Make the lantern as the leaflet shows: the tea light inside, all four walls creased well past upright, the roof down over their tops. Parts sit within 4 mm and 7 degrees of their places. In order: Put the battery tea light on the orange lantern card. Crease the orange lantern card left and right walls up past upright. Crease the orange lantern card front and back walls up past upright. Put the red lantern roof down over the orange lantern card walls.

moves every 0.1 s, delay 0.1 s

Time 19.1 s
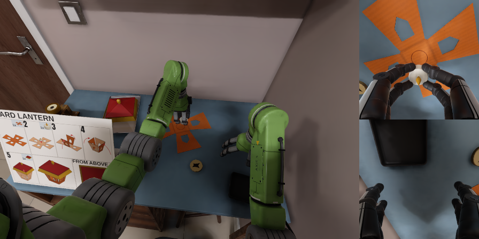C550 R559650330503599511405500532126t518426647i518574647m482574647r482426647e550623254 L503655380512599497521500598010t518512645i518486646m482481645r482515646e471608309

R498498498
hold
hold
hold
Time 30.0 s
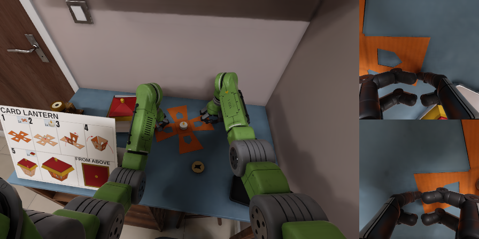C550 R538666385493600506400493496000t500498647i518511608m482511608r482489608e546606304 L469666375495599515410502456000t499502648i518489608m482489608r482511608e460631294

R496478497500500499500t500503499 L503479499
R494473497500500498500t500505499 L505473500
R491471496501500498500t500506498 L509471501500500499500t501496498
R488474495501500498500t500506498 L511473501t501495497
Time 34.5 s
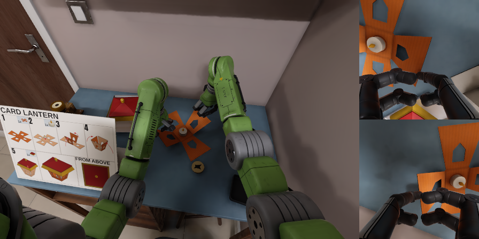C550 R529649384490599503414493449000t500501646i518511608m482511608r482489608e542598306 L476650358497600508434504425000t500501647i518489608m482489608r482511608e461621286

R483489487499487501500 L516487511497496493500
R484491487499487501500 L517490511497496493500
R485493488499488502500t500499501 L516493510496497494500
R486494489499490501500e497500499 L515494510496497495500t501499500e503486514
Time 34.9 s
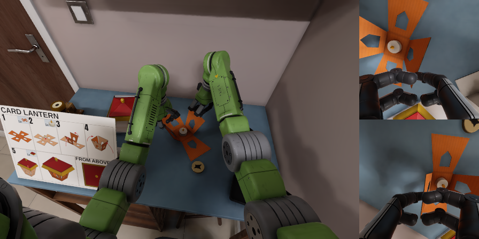C550 R522644380488599501425491434000t500507644i518511608m482511608r482489608e540597304 L483644363506600503439506421000t501495645i518489608m482489608r482511608e463612293

R489496491500493501500t501498502 L511496507498498496500e502490510
R493497493500495501500t501497502e498503498 L507498504499498497500t500502501e501495506
Rt500497502 L503499501t500503502
Rt500496502 Lt500504502
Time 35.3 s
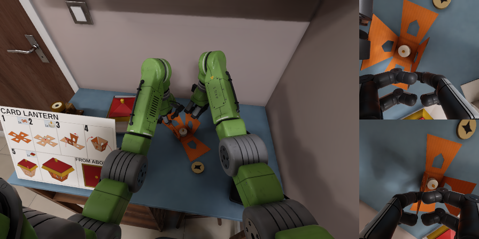C550 R517642376486599499434490426000t500505645i518511608m482511608r482489608e538598302 L487643366511599499442505419000t501493644i518489608m482489608r482511608e464608296

R500500499t500496502 Lt499505502
Rt500496501 Lt499506503
Rt500496501 Lt499506503
R500501498t500496501 Lt500506503
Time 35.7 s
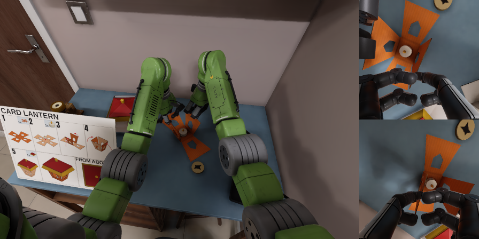C550 R517642376486599498434490426000t500502646i518511608m482511608r482489608e538598303 L488642366512599499442506419000t500497645i518489608m482489608r482511608e464608297

R496500496498500503500t500496501
R493499494496499507500
R490499492495499511500
R487500490494500513500t500498501
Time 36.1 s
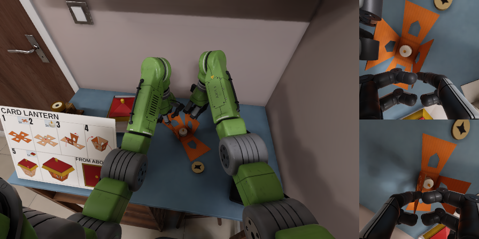C550 R515642375482598496435485425000t500499647i518511608m482511608r482489608e539598303 L488642366512599499442506419000t500500647i518489608m482489608r482511608e464608297

R486502489493500514500t500501500
R486505488493500515500t500502500 L501502498
R485508486494500515500
R485513484495500513500 Lt501502501
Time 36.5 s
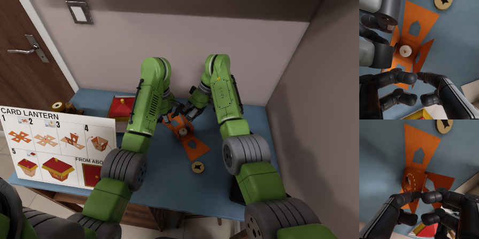C550 R509643370463592486440465428000t500498647i518511608m482511608r482489608e541600303 L488642366512599499442506419000t500500647i518489608m482489608r482511608e464608297

R486515484498500509500
R488518485501500504500
R490517487502500502500 Lt501502502
R492515490502500501500
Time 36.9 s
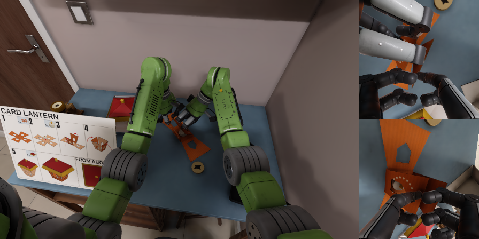C550 R502649364452586483445456429000t500500647i518511608m482511608r482489608e542608299 L488642366512599499442506419000t500500646i518489608m482489608r482511608e464608297

R496509494 Lt502502502
R499504497
hold
hold
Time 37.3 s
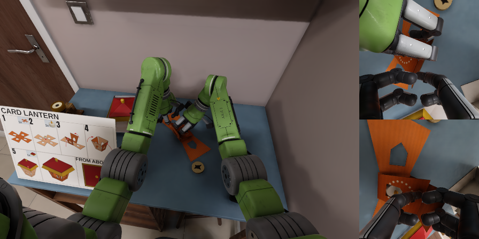C550 R500654362451586485446456428000t500500647i518511608m482511608r482489608e541613295 L488642366512599499442506419000t500500647i518489608m482489608r482511608e464608297

R503498500499500499500
R506494502498501497500 Lt501502501
R512489507497502494500
R517486510496503491500
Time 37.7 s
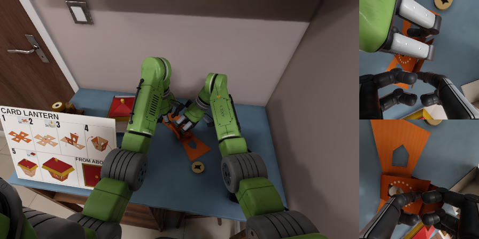C550 R502652362453587484444457430000t500500647i518511608m482511608r482489608e541611296 L488642366512599499442506419000t500500647i518489608m482489608r482511608e464608297

R522487513496504489500
R524491514495505488500
R524495514495505488500
R523498513496504488500
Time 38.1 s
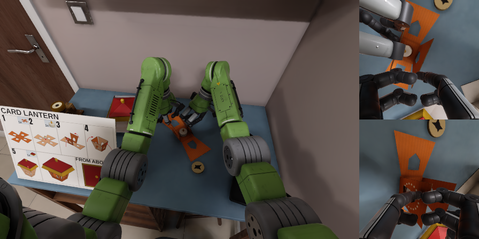C550 R511648368466592480433461437000t500500647i518511608m482511608r482489608e541601303 L488642366512599499442506419000t500500647i518489608m482489608r482511608e464608297

R519501510497504490500
R514502507498503492500
R509505504499502495500
R503507501
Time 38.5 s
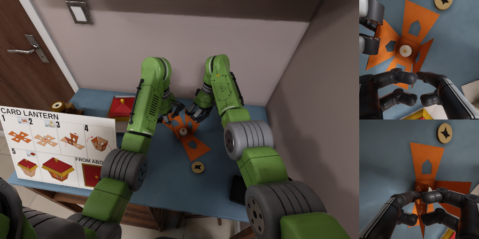C550 R519649372477594477426468442000t500500647i518511608m482511608r482489608e541592310 L488642366512599499442506419000t500500647i518489608m482489608r482511608e464608297

R500508498
R499506498
Lt500502501
R500501498
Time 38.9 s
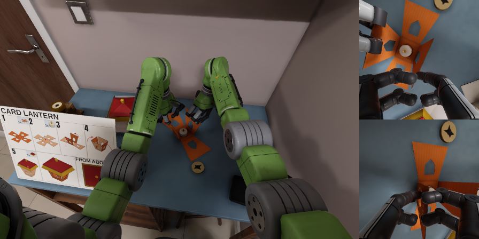C550 R519652373478595477425468442000t500500647i518511608m482511607r482489608e541592310 L488642366512599499442506419000t500500647i518489608m482489608r482511608e464608297

hold
Rt500501499m500500502
L501501499500500499500
L505501500502500496500
Rm500500503 L511500502505499493500e499511497
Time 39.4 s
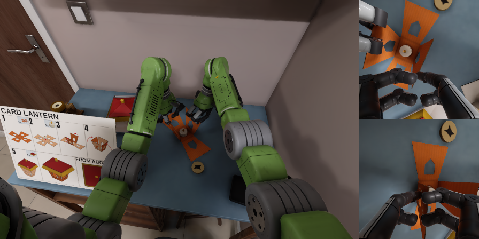C550 R519652373478595477425468442000t500500647i518511608m482511607r482489608e541593310 L488642366512599499442506419000t500500647i518489608m482489608r482511608e464608297

Rt499501500 L514501504507498490500
L515502507509497488500
R500501498500500499500m500501503 L515502509511496486500t501500500
L515505509511496485500t500499499
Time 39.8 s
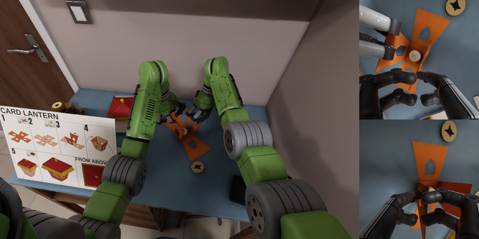C550 R519651373478595477425468442000t500500647i518511608m482511607r482489608e541593310 L493642369525597509446521419000t500502648i518489608m482489608r482511608e462615295

R501501498m500501503 L515509510510496486500t500498499
Rt500501499 L515512513508495487500
Rm500501503 L515515514505495492500
Rt501500500m500501503 L514517514502495496500
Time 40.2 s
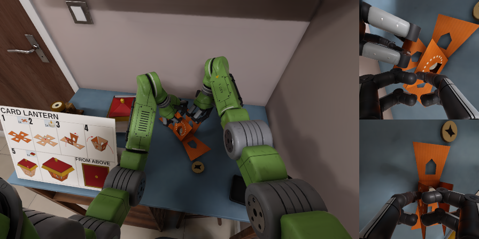C550 R519651373478595477425469442000t500500647i518511608m482511608r482489608e541592310 L500646374542588523457541420000t501500647i518489608m482489608r482511608e461625292

Rt501499500 L511517511501495499500
L508514508500496500500
L504509504
L502505502501499500500
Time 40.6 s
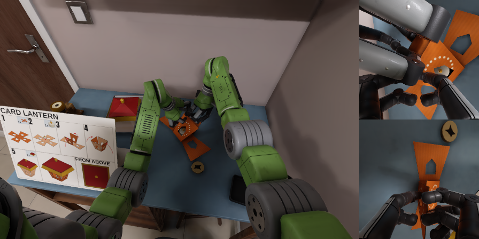C550 R519651373478595477425469442000t500500646i518511608m482511608r482489608e541592310 L505653379543586527464543418000t501500647i518489608m482489608r482511608e462627292

R500501497t500501500
L500500499
L497497497500502502500
L495493495499504505500
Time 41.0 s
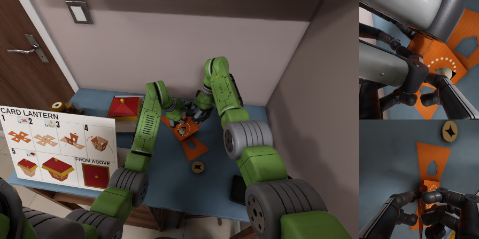C550 R519652373478595477425469442000t500499647i518511608m482511608r482489608e541592310 L506654380542586528465544418000t500500647i518489608m482489608r482511608e462627292

L490489491498507509500
Rt499501500 L486486488498510513500
L485489488497511512500
L487493489497509510500
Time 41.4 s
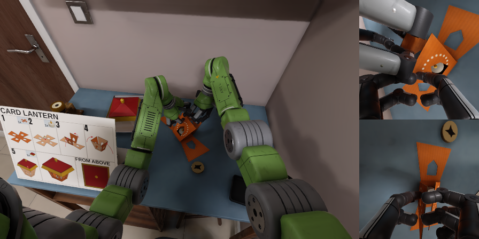C550 R519652373478595477425469442000t500500647i518511608m482511609r482489608e541592310 L501650376534591523452538421000t500500647i518489608m482489608r482511608e463624293

Rt500501500m500501502 L488495490497508509500
L489495490497508509500
L486496488496510511500
R500500498 L483498486495512513500
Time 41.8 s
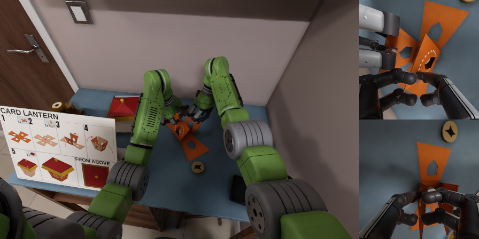C550 R519652373478595477425469442000t500500647i518511608m482511609r482489608e541592310 L496648372524596515438527427000t500500647i518489608m482489608r482511608e463620294

R502495497 L484500487495512512500
R505489497 L486501489495510509500
R508488500502501498500m500500499 L488501490496506506500
R509492502503501495500m500499498 L488500490498503504500
